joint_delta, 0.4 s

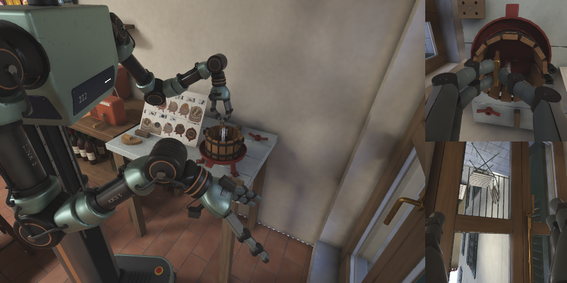R joints 0 5 127 1 -75 -89, 554 -261 324, 78 -5 -62, 0 100 -8, 126, tips 0 -75 146, 12 74 147, -12 74 147. L joints 13 30 112 39 -114 -14, 470 330 277, 12 -9 -99, -87 47 -15, 2, tips 0 10 145, 12 -9 146, -12 -9 147. Torso joints 938. Base. Camera 470 -587 730, -4 85 -53, 100 5 2

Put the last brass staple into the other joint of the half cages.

R500498500497500498500t500500500 L370764535714631591498t500479488i500517492m500517492 B500500500
